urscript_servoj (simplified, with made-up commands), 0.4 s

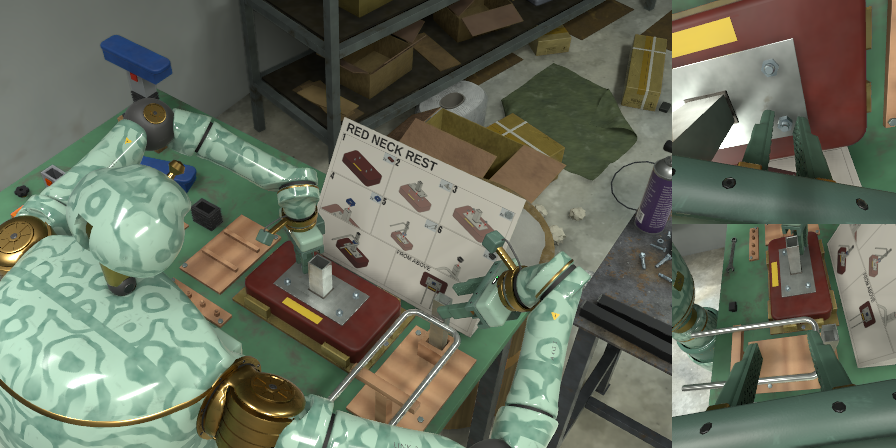R joints 66 63 -41 90 -97 115 -104, 470 -295 261, -7 74 -67, 100 9 -1, 47. L joints 108 13 -124 84 -94 70 -162, 513 70 69, 0 -1 -100, 44 90 -1, 21. Torso joints 323. Base. Camera -290 -664 1298, 54 44 -72, 61 -79 -2
right: servoj([1.1596, 1.0921, -0.7180, 1.5713, -1.6896, 2.0109, -1.8183])
right: rq_move(147)
left: servoj([1.8856, 0.2216, -2.1691, 1.4651, -1.6382, 1.2202, -2.8224])
left: rq_move(207)
set_torso([0.323])
set_base([0.000, 0.000, 0.0000])

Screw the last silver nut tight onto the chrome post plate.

left: servoj([1.8960, 0.2128, -2.1866, 1.4609, -1.6174, 1.2068, -2.5177])
set_base([0.000, 0.000, -0.0003])
